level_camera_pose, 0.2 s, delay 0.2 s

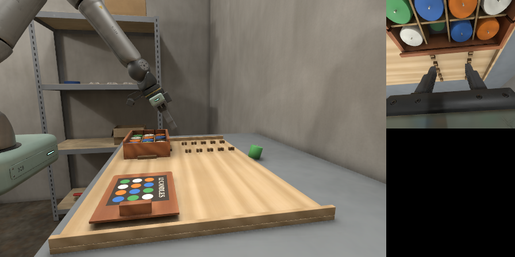R -77 109 749, 48 87 8, -16 0 99, 55. Base. Camera 1013, 0 16 99, 100 1 0
R481527437548587508484500599055 B500500500

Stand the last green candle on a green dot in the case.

R503528430537593506483500599056
